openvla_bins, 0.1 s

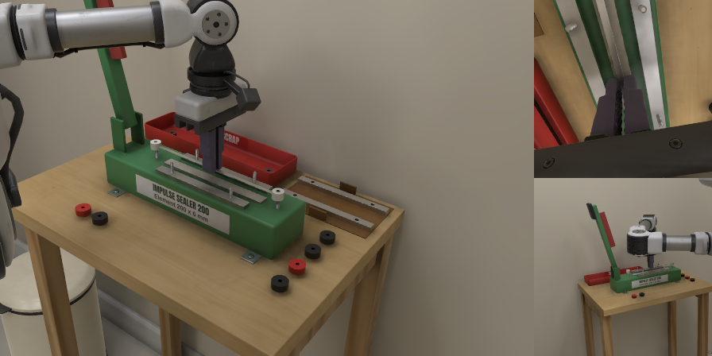R -86 -24 829, -5 87 50, -57 38 -72, 5. Base. Camera 487, 5 -87 -49

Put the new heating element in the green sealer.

127 130 128 128 128 128 0 128 128 128
